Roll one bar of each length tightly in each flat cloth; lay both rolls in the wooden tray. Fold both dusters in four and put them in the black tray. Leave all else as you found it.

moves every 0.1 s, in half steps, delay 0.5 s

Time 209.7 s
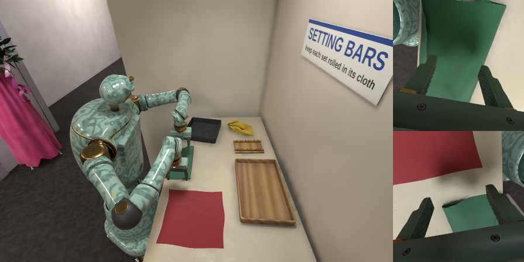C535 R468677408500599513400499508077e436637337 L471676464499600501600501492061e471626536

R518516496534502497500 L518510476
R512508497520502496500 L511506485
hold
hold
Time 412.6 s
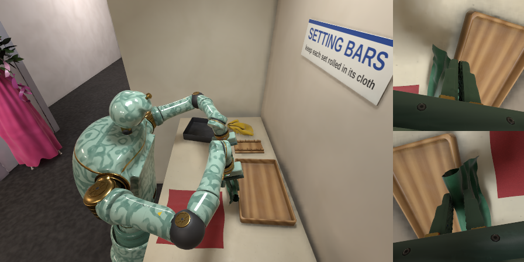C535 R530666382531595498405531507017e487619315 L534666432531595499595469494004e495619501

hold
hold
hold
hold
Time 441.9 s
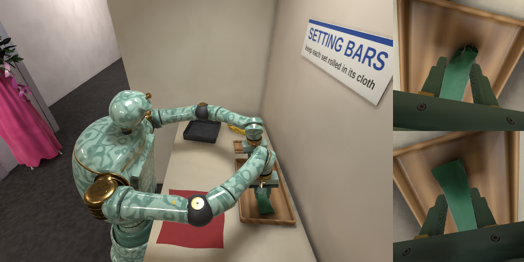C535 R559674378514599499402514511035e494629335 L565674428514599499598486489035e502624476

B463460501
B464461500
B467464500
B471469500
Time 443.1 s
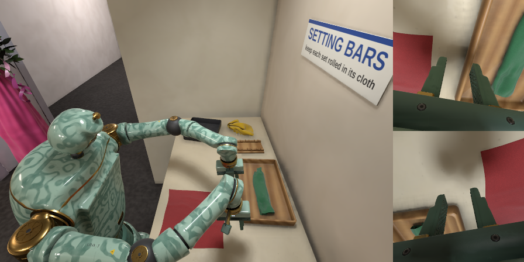C535 R525674345514599500402514511035e460629302 L530674395514599499598486489035e467624443

hold
E498500
E481500
E454500
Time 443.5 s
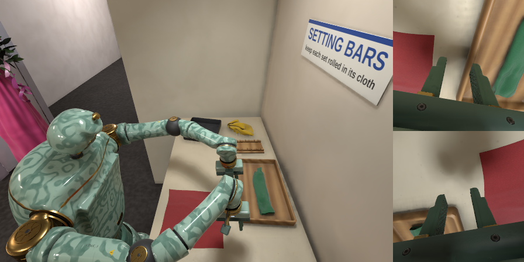C535 R525674346514599499402514511035e460629302 L530674396514599499598486489035e467624443

E427500
E416500
E428500
hold
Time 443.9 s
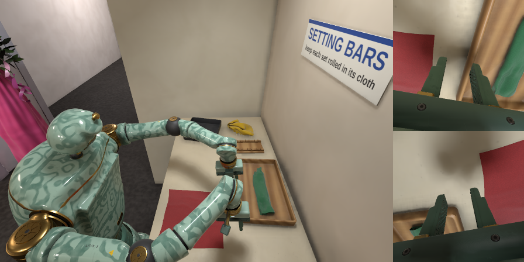C535 R525674346514599499402514511035e460629302 L530674396514599499598486489035e467624443

hold
hold
hold
hold
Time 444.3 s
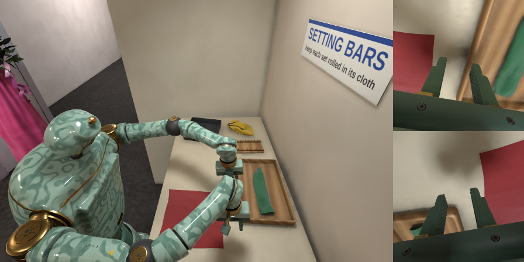C535 R525674346514599499402514511035e460629302 L530674396514599499598486489035e467624443

hold
hold
R484496478501514502500
R469492457502528506500
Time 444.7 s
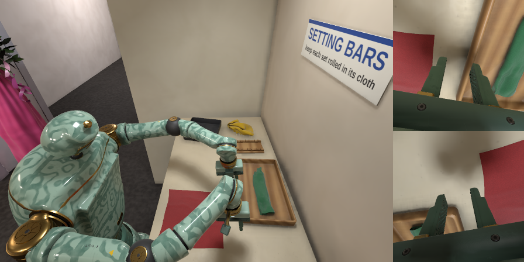C535 R525674346514599499402514511035e460629302 L530674396514599499598486489035e467624443

R462490447504536507500
R462490447502536508500
R462490449502534508500
R462492449503534510500
R460492448503536510500
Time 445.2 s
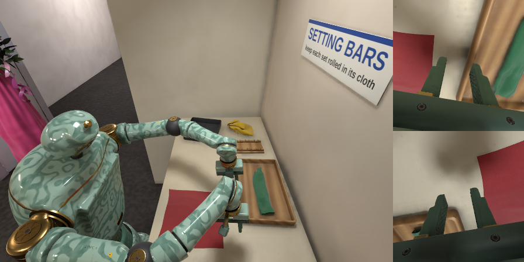C535 R522673342512599499403512520035e459629297 L530674396514599499598486489035e467624443

R460490448502536508500
R460492448502536508500
R461494450502536508500
R457496453502536506500
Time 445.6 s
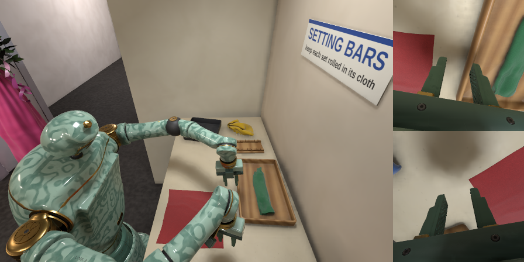C535 R514672331507600499411507544035e455626285 L530674396514599499598486489035e467624443

R455498453501536504500
R454500454501534502500
R452502455501534502500
R452502455501536502500
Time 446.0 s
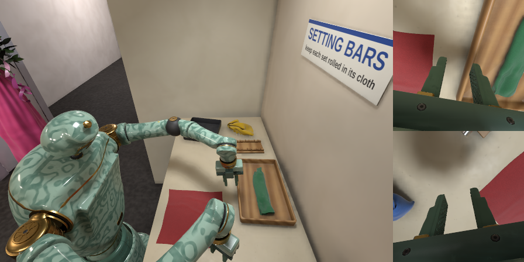C535 R507671320502600500425502566035e449623275 L530674396514599499598486489035e467624443

R452502455501536502500
R452502457501536502500
R452502457500536500500
R452502455498536501500
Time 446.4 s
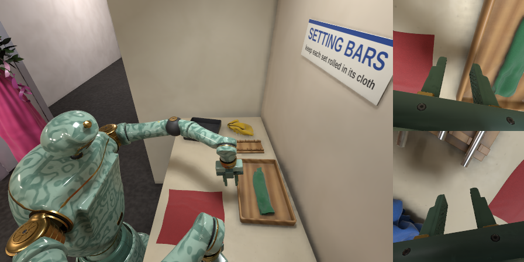C535 R499671311501600500442500581035e443622266 L530674396514599499598486489035e467624443

R452504455499536503500
R452506457501536502500
R453512459501534502500
R448532458501530502500
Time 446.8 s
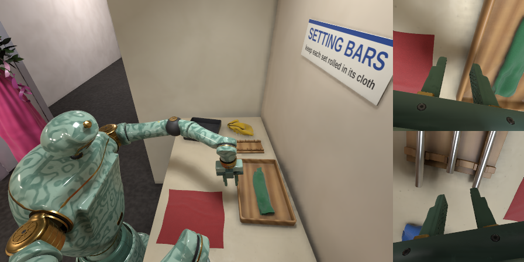C535 R489672302501600501465500594035e433621257 L530674396514599499598486489035e467624443

R447548458500526500500
R464536472500514500500
hold
R498500501
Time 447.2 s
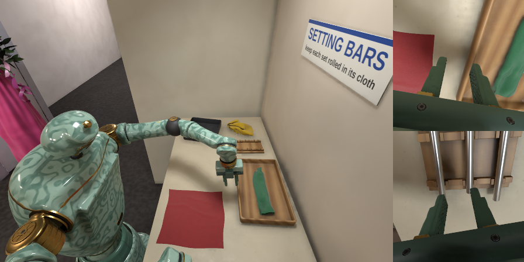C535 R478674291501600500494500600035e419622247 L530674396514599499598486489035e467624443

hold
R498500501498500501497
R499506503500502500497
R499514504
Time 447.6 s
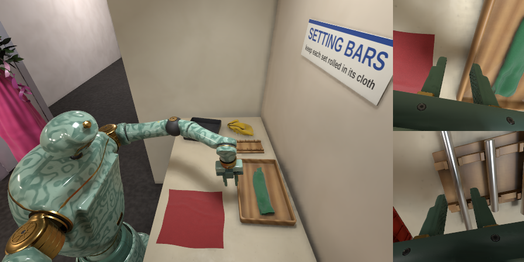C535 R471680285501600501505499600035e411625243 L530674396514599499598486489035e467624443

R499518503
R498518501500500500496
R500518500
R501518502
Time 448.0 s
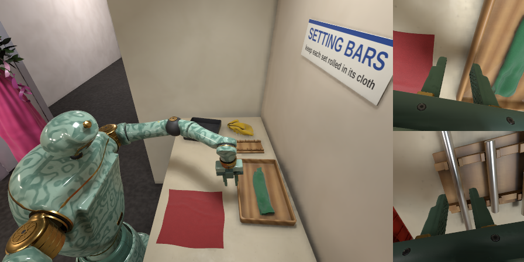C535 R471681285500600500505500600032e411625243 L530674396514599499598486489035e467624443

R498518501
R498518501
hold
R500502500
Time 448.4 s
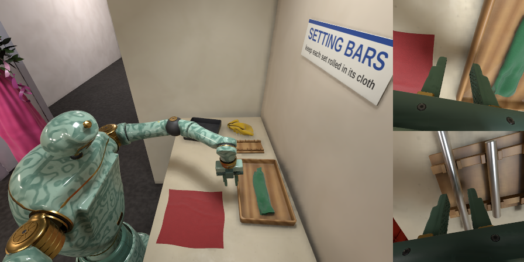C535 R471684286500600500506500600028e411627243 L530674396514599499598486489035e467624443

hold
hold
R498498501498500501494
hold
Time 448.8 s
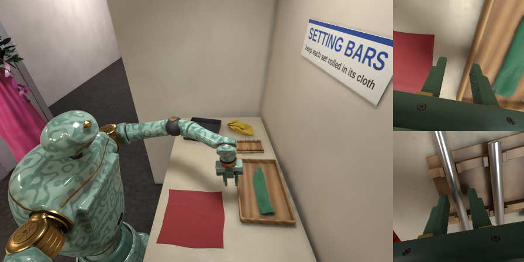C535 R471688286500600501506499600028e411628243 L530674396514599499598486489035e467624443

R498498501500500500494
hold
R500500500500500500494
hold
R500500500500500500495
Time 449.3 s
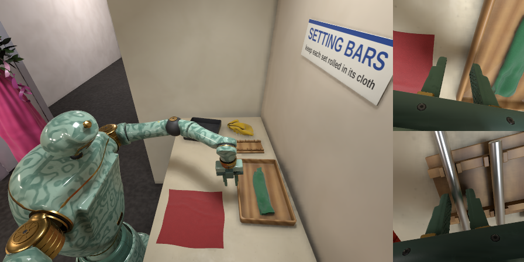C535 R471688286500600500506500600022e412628243 L530674396514599499598486489035e467624443

hold
hold
hold
hold
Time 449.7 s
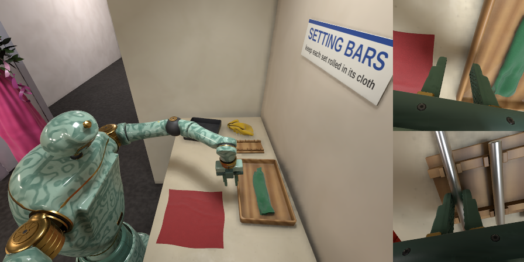C535 R471688286500600500506500600014e412628243 L530674396514599499598486489035e467624443

hold
R498462507500498500500
R499428517500494500500
R500434538500482500500
R498462558500470500500
R499484568500464500500
R498490570502464499500
R496492573502464499500
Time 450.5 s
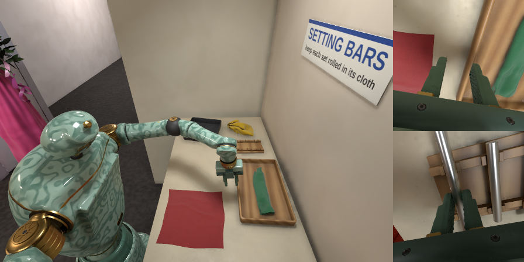C535 R471684287500600500505500600014e412627243 L530674396514599499598486489035e467624443

R496490573500464500500
R498492572500462500500e548486533
R498494572502462499500
R498496572502464499500
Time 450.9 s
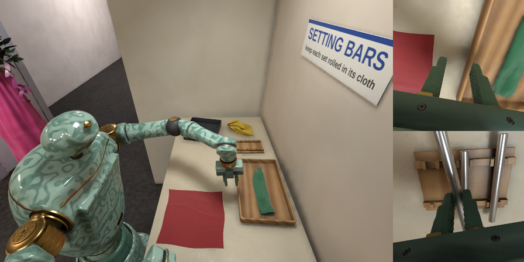C535 R470677300500600500480500598014e420623247 L530674396514599499598486489035e467624443

R497498568499464498500
R497500568499464498500
R497502568500464500500
R497504568502462499500
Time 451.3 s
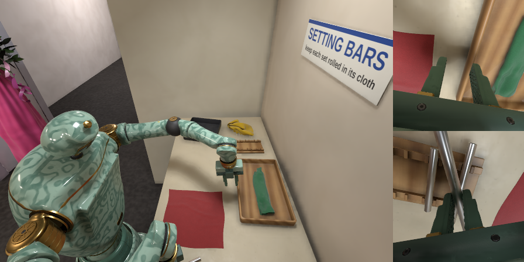C535 R470676315500600500454500589014e430621254 L530674396514599499598486489035e467624443

R496506566502462499500
R496506566500464500500
R496504566500464500500
R496504566502464499500
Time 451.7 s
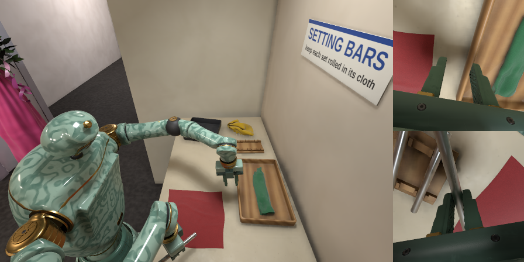C535 R469676328500600500435501576014e438621261 L530674396514599499598486489035e467624443

R494504567502464499500
R496504566500464500500
R496506566500464500500
R496512566502464499500
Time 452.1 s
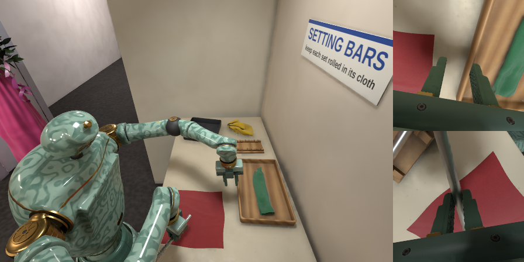C535 R469678342500600499417500556014e447622271 L530674396514599499598486489035e467624443

R496522566501466497500
R497544562499476498500e519548559
R497560556500484500500e513558553
R498544532
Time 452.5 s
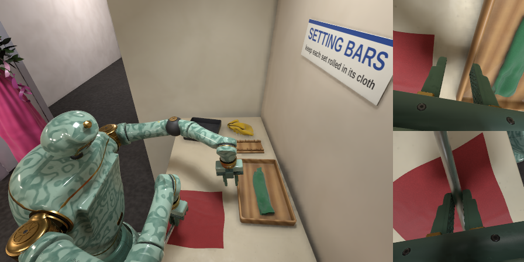C535 R468679356500600500405500531014e454624283 L530674396514599499598486489035e467624443

R499516511
hold
hold
hold
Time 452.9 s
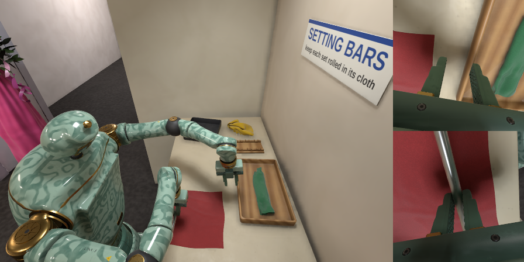C535 R467687370500600499401500510014e459630297 L530674396514599499598486489035e467624443

hold
hold
R497496499
hold
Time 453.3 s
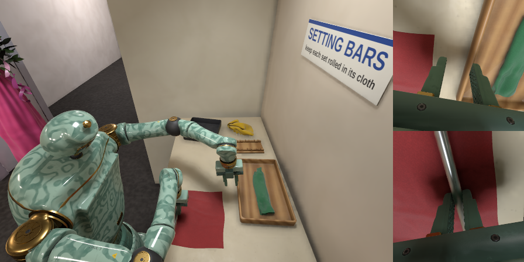C535 R467691373500600500400500508014e459635301 L530674396514599499598486489035e467624443

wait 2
R500500500
R500502500
R497502499
R497502499
R498504501
R500504500
R500504500
R498502501
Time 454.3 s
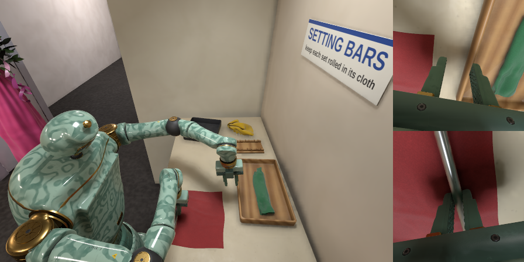C535 R467691373500600500400500508014e459635300 L530674396514599499598486489035e467624443

R498502501
R498502501
R498498501
hold
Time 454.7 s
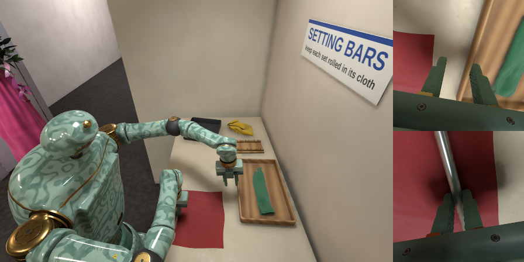C535 R467692373500600500400500508014e459636300 L530674396514599499598486489035e467624443

hold
hold
hold
hold
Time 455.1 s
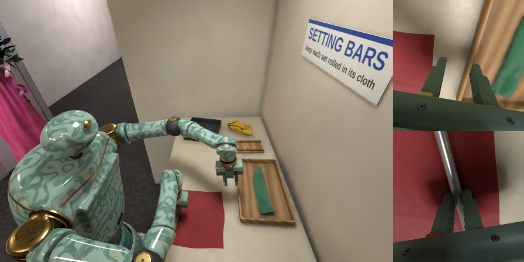C535 R467693373500600500400500508014e459637300 L530674396514599499598486489035e467624443

R497498499
R497498499499500498510
R499498498499500498505
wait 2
R498500501
hold
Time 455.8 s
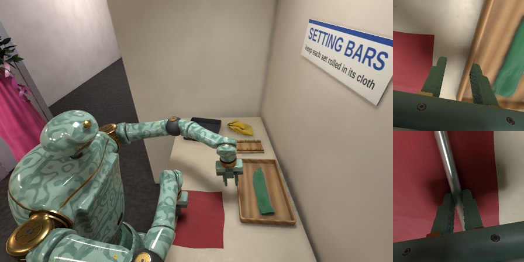C535 R467693373500600500400500508014e459637300 L530674396514599499598486489035e467624443

hold
hold
hold
R499470496
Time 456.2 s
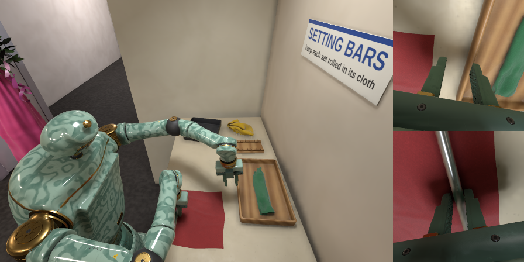C535 R467693373500600500400501508019e459636300 L530674396514599499598486489035e467624443

R500444487502504499507
R502438468502518499500
R502448447501530502504
R502460436501536502500
R502470436500536500500
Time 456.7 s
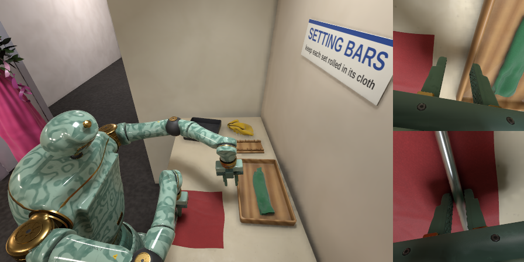C535 R467693373500600500400500508019e459637300 L530674396514599499598486489035e467624443

R503480438498538501500
R502490442498538501500
R502496442500536500500
R500496443500536500500
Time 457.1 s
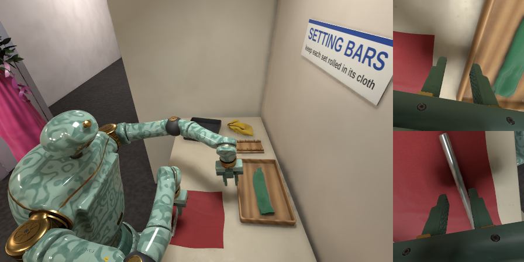C535 R468681364500600501403500523030e456625290 L530674396514599499598486489035e467624443

R502496441499536503500e472500452
R502496442499536503503e471500457
R502498442500536500500
R500494443500536500500
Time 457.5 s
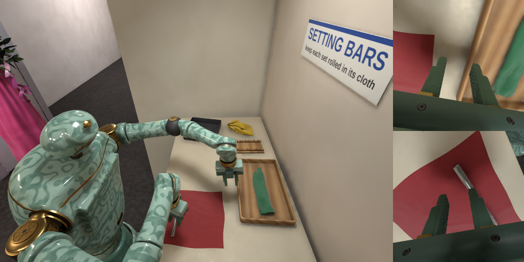C535 R469677352501600500413501549030e451621279 L530674396514599499598486489035e467624443

R500496441500538500500
R502496442498538501500
R502496442498536501500
R500496443500536500500
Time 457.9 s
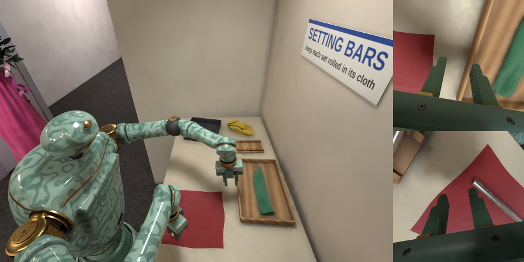C535 R469677341500600500426500568033e446621271 L530674396514599499598486489035e467624443

R502496442500536500500
R502496442500536500500
R502498442498536501500
R500500443498536501500
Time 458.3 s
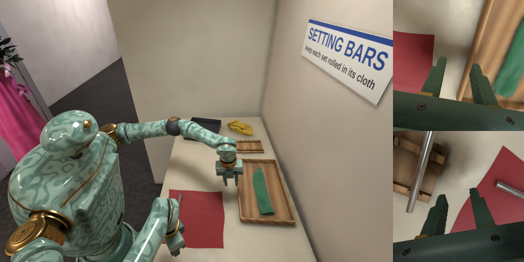C535 R470676329501600501447500585033e439620262 L530674396514599499598486489035e467624443

R501510439500536500500
R500524437500534500497
R498536450500528500500
R498542467498518501493
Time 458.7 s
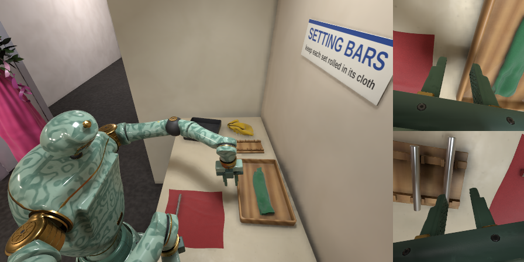C535 R471676316501600501472499596033e431619255 L530674396514599499598486489035e467624443

R499546485498508501500
R501542496
R498526501
R498508501
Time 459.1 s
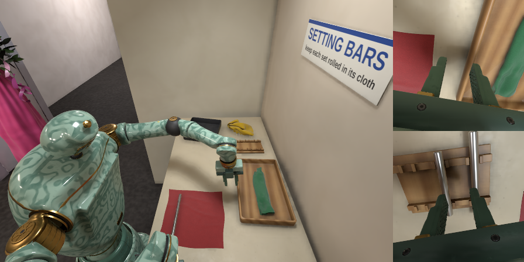C535 R472679302500600501500499600030e421622248 L530674396514599499598486489035e467624443

hold
hold
hold
hold
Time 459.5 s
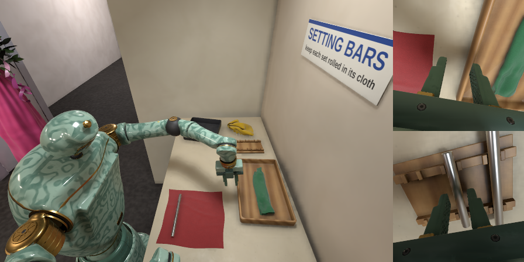C535 R472687299500600500506500600026e421625248 L530674396514599499598486489035e467624443

hold
R499498503
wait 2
R500498500
hold
R500498500500500500494
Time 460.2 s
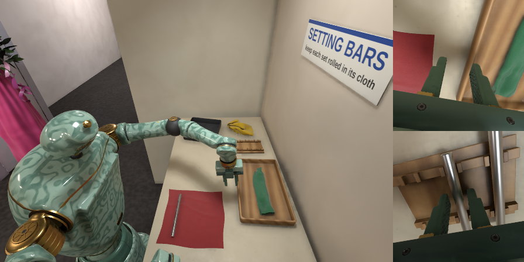C535 R472689299500600500506500600026e421626248 L530674396514599499598486489035e467624443

hold
R498498501500500500494
hold
R498498501500500500495
hold
R498500501500500500495
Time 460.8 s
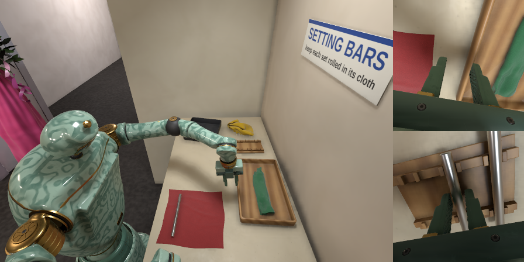C535 R472688300500600500506500600020e421626248 L530674396514599499598486489035e467624443

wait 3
R500460506
R499428515500496500500
R500434532500482500500
R502464544500470500500
R503484554500464500500
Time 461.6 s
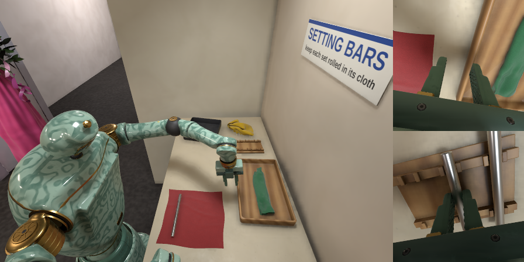C535 R472688300500600500506500600014e421626248 L530674396514599499598486489035e467624443

R502492558502462499500
R500494559502462499500
R502492558499462498500
R502492558499462498500
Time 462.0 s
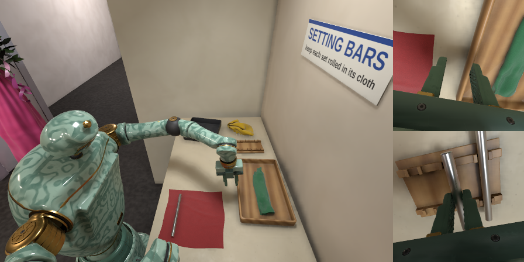C535 R472678303500600500501500600014e422621249 L530674396514599499598486489035e467624443

R503494560500462500500
R502496558500464500500
R501496556502464499500
R501500556502464499500
